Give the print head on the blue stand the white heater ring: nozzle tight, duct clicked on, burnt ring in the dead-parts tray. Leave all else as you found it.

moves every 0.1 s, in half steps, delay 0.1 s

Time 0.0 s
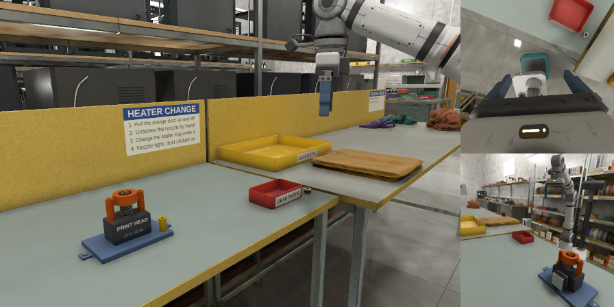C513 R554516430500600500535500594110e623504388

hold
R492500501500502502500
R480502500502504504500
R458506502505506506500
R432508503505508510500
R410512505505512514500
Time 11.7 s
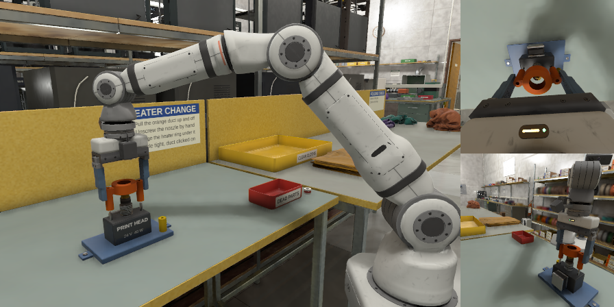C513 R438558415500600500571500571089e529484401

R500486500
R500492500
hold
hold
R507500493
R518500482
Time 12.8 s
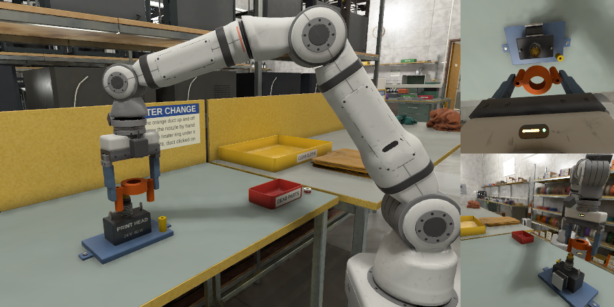C513 R448556405500600500571500571089e539477396

R542560458
R524580476
R509584489
R502574498
R500556500
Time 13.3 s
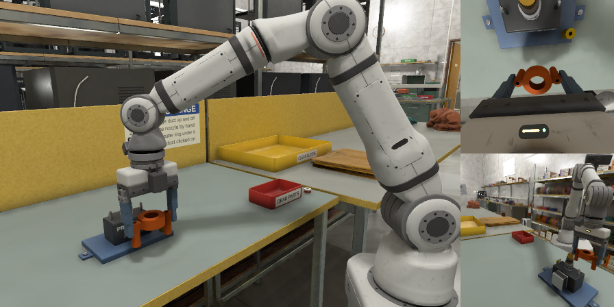C513 R457572395500600500571500571089e542475393

R500534500
R500518500500500500517
R500508502
hold
hold
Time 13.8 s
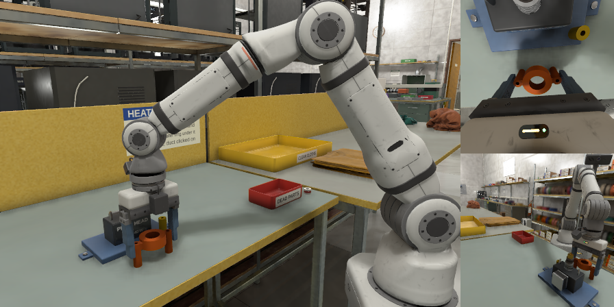C513 R457581395500600500571500571089e539477393

hold
hold
hold
hold
R500486500
R500470500500502502500
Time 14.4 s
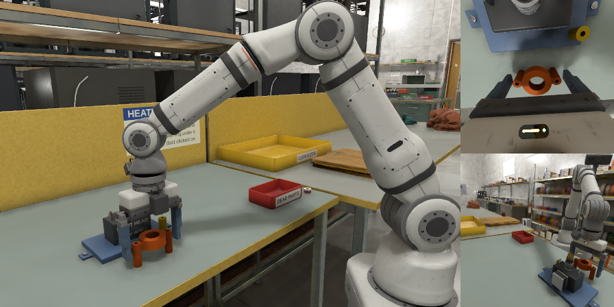C513 R457581396500600500571500571106e538477393

R502448500500508502500
R502432500500520500460
R502424500500552498460
R500424500500580498460
R493426507500596500460
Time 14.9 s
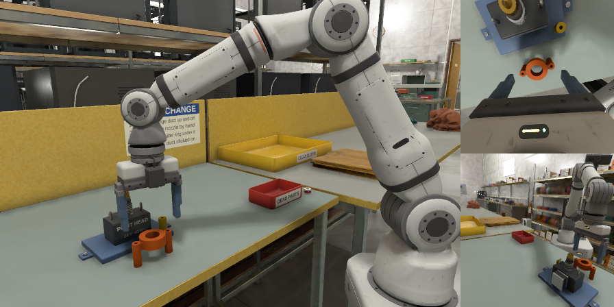C513 R457565396500600500587500549094e544473393

R483432516500600500460
R469450531500602500460
R456468543500604500460
R449486551500606500467
R447494553500604500500
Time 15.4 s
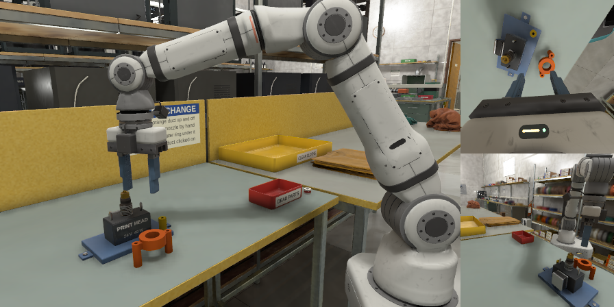C513 R450552403500600500591500459049e542474395

R449502553500602500500
R451506549500602500500
R465512534500598502500
R482518518500590502500
R495512507500556502500
